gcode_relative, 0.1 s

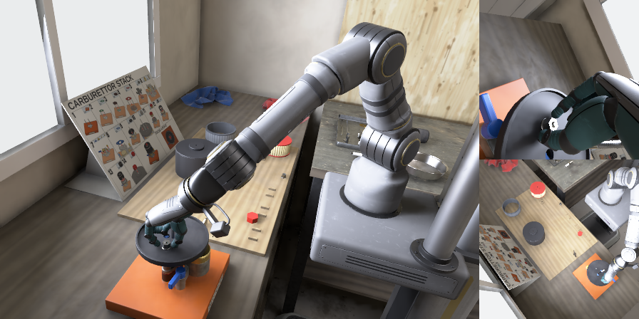R 441 344 967, 5 -16 -98, 95 31 0, 10, tips 13 24 105, 13 56 105, 5 36 62. Base. Camera 209 779 1430, 21 -84 -49, -95 -29 9

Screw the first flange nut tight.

G91 G1 X0.0 Y0.0 Z0.0 A0.0 B0.0 C0.0 S3.0
M100 (thumb) 0.0 1.3 0.0
M100 (index) 0.0 -1.2 0.0
